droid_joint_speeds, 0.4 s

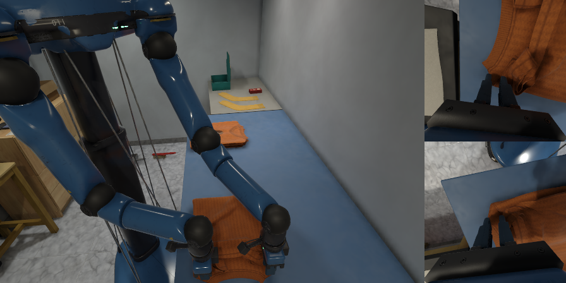R joints -21 13 81 3 -95 -22, 476 -48 811, -4 4 -100, -69 72 6, 19. L joints -13 37 42 1 -79 56, 623 91 812, 1 -1 -100, -69 73 -2, 19. Torso joints 733. Base. Camera 764 -283 1528, -57 62 -54, 75 65 -6

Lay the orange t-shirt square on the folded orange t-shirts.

[-0.02, -0.03, 0.20, -0.27, -0.05, 0.01, 0.80, 0.02, -0.08, 0.29, 0.16, -0.02, -0.04, 0.80, 0.000, 0.000, 0.000, 0.000]
